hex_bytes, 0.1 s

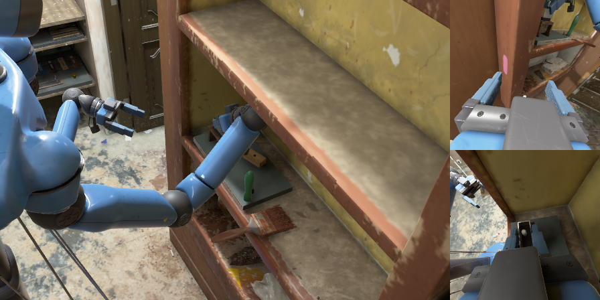R 29 948 1141, -37 64 67, 88 0 48, 30. L -263 1073 1271, 94 24 -23, -24 0 -97, 94. Base. Camera 2235, 3 68 73, 100 -4 0

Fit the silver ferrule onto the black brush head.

80080080080080080091F800800800800800800000800800800
